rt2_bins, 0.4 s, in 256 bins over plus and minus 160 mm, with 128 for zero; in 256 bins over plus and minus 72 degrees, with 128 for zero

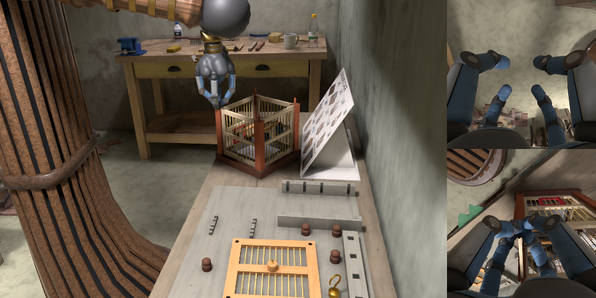R 443 155 225, 0 1 -100, 100 1 0, 0, tips 0 -4 174, 11 1 177, -1 8 174, -11 -5 176. L 366 939 105, 0 1 -100, 67 -74 -1, 60, tips 0 40 179, 39 0 179, 0 -40 179, -40 0 179. Camera 584 -1123 673, -9 89 -44, 100 7 -7

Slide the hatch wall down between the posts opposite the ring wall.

0 127 128 130 128 128 128 255 128 120 136 141 128 142 128 139 141 116 128 141 128 128 128 128 128 128 176 128 128 128 128 128 128 128 128 128 128 128 128
